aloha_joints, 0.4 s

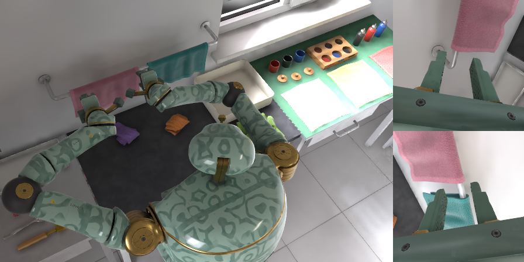R joints 90 9 -67 103 71 -129 28, 572 2 418, 88 0 -47, 47 -1 88, 34. L joints 138 50 -119 127 72 -76 20, 550 210 425, 88 -1 -47, -47 0 -88, 34. Torso joints 348. Base. Camera -289 329 1451, 46 -32 -83, -49 -87 6
[2.413, 0.881, -2.070, 2.210, 1.253, -1.329, 0.343, 0.31, 1.574, 0.159, -1.170, 1.803, 1.235, -2.256, 0.490, 0.31, 0.348, 0.000, 0.000, 0.000]

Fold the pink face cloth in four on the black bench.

[2.319, 0.842, -2.069, 2.077, 1.182, -1.237, 0.275, 0.34, 1.557, 0.168, -1.195, 1.712, 1.122, -2.094, 0.368, 0.34, 0.348, 0.000, 0.000, 0.000]
